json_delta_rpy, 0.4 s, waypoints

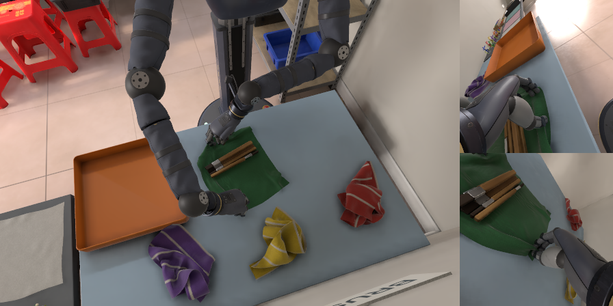R 614 -215 16, 17 0 -99, -23 97 -3, 0, tips 17 55 122, 23 69 124, 6 63 124, -10 43 56, -22 42 51. L 345 -181 15, 0 1 -100, -23 97 1, 55, tips 15 -12 125, 24 -82 125, 6 -81 125, -10 -40 66, -22 -39 60. Base. Camera 829 -262 847, -44 10 -89, 28 96 -3

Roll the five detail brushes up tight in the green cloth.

{"right": {"position": {"x": 1.2, "y": -1.8, "z": -3.3}, "thumb": {"thumb_x": -1.5, "thumb_y": -3.3, "thumb_z": 0.7}, "index": {"index_x": 0.0, "index_y": 2.6, "index_z": 0.4}, "middle": {"middle_x": 0.0, "middle_y": -1.2, "middle_z": -0.3}, "ring": {"ring_x": -0.1, "ring_y": -0.4, "ring_z": 1.0}, "little": {"little_x": 0.4, "little_y": -0.1, "little_z": 0.2}}, "left": {"position": {"x": 0.2, "y": 1.3, "z": -4.9}, "rotation": {"roll": 0.7, "pitch": 0.1, "yaw": 0.0}, "grip": 0.50, "thumb": {"thumb_x": 0.0, "thumb_y": -4.0, "thumb_z": 0.0}, "index": {"index_x": 0.1, "index_y": 5.0, "index_z": 0.0}, "middle": {"middle_x": 0.5, "middle_y": 3.7, "middle_z": 0.7}, "ring": {"ring_x": 0.0, "ring_y": 0.1, "ring_z": 0.0}, "little": {"little_x": 0.2, "little_y": 0.0, "little_z": 0.1}}}
